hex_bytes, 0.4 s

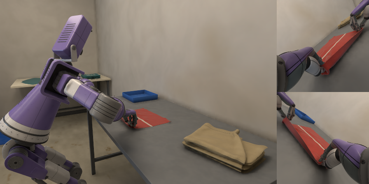R -49 445 1067, 20 95 25, 60 -32 73, 0, tips 7 43 123, 21 45 123, 10 56 127, -13 47 122. L -176 443 1314, 32 95 1, -94 32 -5, 0, tips 11 -46 122, 22 -49 125, 2 -51 128, -12 -47 121. Base. Camera 1273, 0 22 98, 100 1 0

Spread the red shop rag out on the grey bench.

8037D77F88B88017E69D87CC4E7914818A368907F39BC8547FE9287FF7FE8267F873D7FE7FD9987C4B0991182458D8A47F360F85B8026DC80A800800800
